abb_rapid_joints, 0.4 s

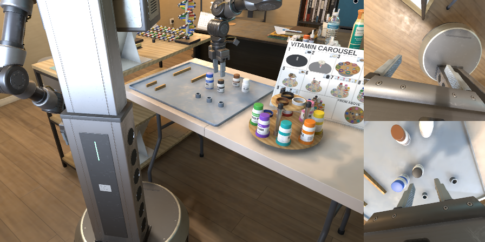R joints 61 55 -91 109 -72 -27 15, 402 -373 841, 3 -5 -100, -81 -59 0, 50. L joints -39 4 -6 91 0 -47 1, 95 248 584, 8 -3 -100, -13 -99 2, 110. Torso joints 836. Base. Camera -934 -457 1373, 84 17 -51, 18 -98 -3
T_ROB_R: MoveAbsJ [60.6,54.7,-90.7,109.1,-72.3,-27.0,14.8], vmax, fine, tool0;
T_ROB_R: g_MoveTo 49.6;
T_ROB_L: MoveAbsJ [-38.8,4.4,-6.3,90.5,-0.4,-46.7,0.8], vmax, fine, tool0;
T_ROB_L: g_MoveTo 110.0;
Set_torso [836.3];
Set_base [0.0,0.0,0.0];

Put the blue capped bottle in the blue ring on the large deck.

T_ROB_R: MoveAbsJ [65.0,44.2,-92.5,95.2,-71.4,-19.8,12.1], vmax, fine, tool0;
T_ROB_L: MoveAbsJ [-38.8,4.4,-6.4,90.5,-0.3,-46.6,0.7], vmax, fine, tool0;
